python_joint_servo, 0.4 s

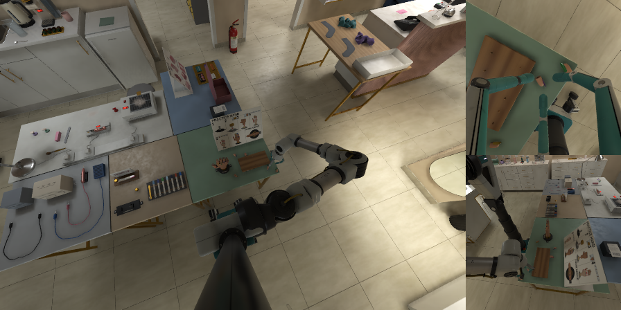R joints 85 86 -122 102 -100 55 22, 328 -466 96, -1 -1 -100, -100 3 1, 37, tips 0 -25 199, 22 12 199, -21 12 199. Torso joints 514. Base. Camera 29 -32 1235, 38 -13 -92, -34 -94 -1
arm.servo_j([1.489, 1.507, -2.127, 1.788, -1.750, 0.960, 0.378])
arm.gripper.move(0.037)
arm.move_thumb(0.000, -0.025, 0.199)
arm.move_index(0.022, 0.012, 0.199)
arm.move_middle(-0.021, 0.012, 0.199)
torso.move(0.514)
base.move(0.000, 0.000, 0.000)

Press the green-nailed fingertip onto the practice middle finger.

arm.servo_j([1.369, 1.535, -2.165, 1.700, -1.724, 0.785, 0.771])
arm.gripper.move(0.036)
arm.move_thumb(0.000, -0.025, 0.200)
